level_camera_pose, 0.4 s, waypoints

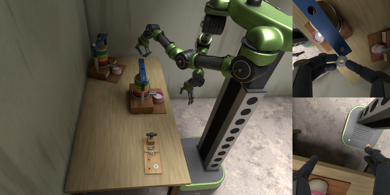R 380 1060 1167, 0 100 0, 46 0 -89, 115, tips 0 -67 145, 12 65 147, -12 65 147. L 21 779 1312, 0 100 0, -80 0 60, 17, tips 0 18 128, 12 -16 131, -12 -17 131. Base. Camera 1135, 4 68 73, 100 -6 0
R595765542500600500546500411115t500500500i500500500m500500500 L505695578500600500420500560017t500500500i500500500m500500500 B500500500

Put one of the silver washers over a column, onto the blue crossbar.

L502698574500600500420500560002t500497499i500501499m500503498
